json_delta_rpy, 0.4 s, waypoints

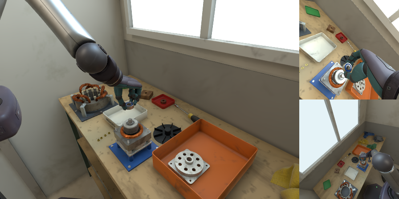R 474 -184 1031, 1 0 -100, 97 23 1, 26, tips 14 26 124, 23 67 125, 6 68 125, -10 43 56, -22 42 51. Base. Camera 221 -652 1360, 51 69 -51, 78 -62 -5

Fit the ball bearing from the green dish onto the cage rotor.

{"arm": {"position": {"x": -11.8, "y": -21.6, "z": -5.6}, "rotation": {"roll": 0.1, "pitch": 0.6, "yaw": -0.7}, "grip": 0.12, "thumb": {"thumb_x": 3.3, "thumb_y": 28.9, "thumb_z": -10.9}, "index": {"index_x": -2.2, "index_y": -14.9, "index_z": -4.9}, "middle": {"middle_x": -0.2, "middle_y": -14.9, "middle_z": -5.8}, "ring": {"ring_x": -0.2, "ring_y": 0.3, "ring_z": -0.2}, "little": {"little_x": 0.4, "little_y": 0.0, "little_z": 0.1}}}
